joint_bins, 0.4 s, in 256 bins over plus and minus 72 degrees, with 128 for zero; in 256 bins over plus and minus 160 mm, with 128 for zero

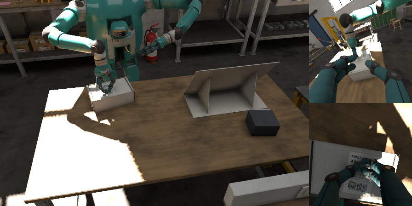R joints 85 56 -65 85 -99 82 -56, 580 -207 97, 20 3 -98, 24 -97 2, 0, tips 0 -9 144, 12 10 146, -12 7 144. L joints 91 70 -87 106 6 27 144, 485 25 225, 12 -96 -23, -91 -2 -42, 21, tips 0 20 145, 12 -18 146, -12 -19 147. Torso joints 471. Base. Camera 1629 -348 902, -70 27 -66, 37 93 0

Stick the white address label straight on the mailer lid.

129 125 128 120 128 128 124 21 128 126 128 128 128 128 128 132 129 128 128 128 128 128 128 128 43 128 128 128 128 128 128 128 128 128 128 128 128 128
